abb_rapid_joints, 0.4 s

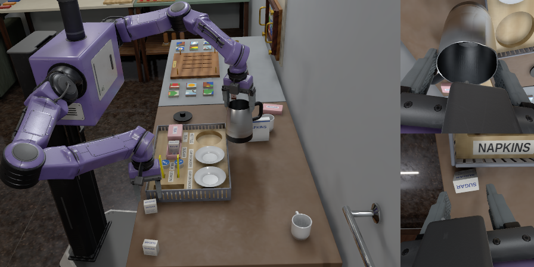R joints 35 85 117 138 -88 -89 -26, 317 -285 78, 0 0 -100, 95 30 0, 56. L joints 104 12 69 68 -46 -100 -25, 590 65 218, 4 13 -99, -95 31 0, 87. Torso joints 764. Base. Camera 651 -1191 937, -14 82 -56, 99 13 -5
T_ROB_R: MoveAbsJ [35.0,84.9,117.1,138.0,-88.0,-89.3,-25.8], vmax, fine, tool0;
T_ROB_R: g_MoveTo 55.7;
T_ROB_L: MoveAbsJ [103.9,12.0,69.1,67.9,-45.8,-100.5,-24.7], vmax, fine, tool0;
T_ROB_L: g_MoveTo 87.2;
Set_torso [763.9];
Set_base [0.0,0.0,0.0];

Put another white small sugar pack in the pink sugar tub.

T_ROB_R: MoveAbsJ [35.0,85.0,117.1,138.1,-88.0,-89.2,-25.8], vmax, fine, tool0;
T_ROB_L: MoveAbsJ [109.0,13.6,63.8,73.1,-39.7,-99.1,-3.6], vmax, fine, tool0;
T_ROB_L: g_MoveTo 76.0;
Set_base [0.2,0.0,0.0];
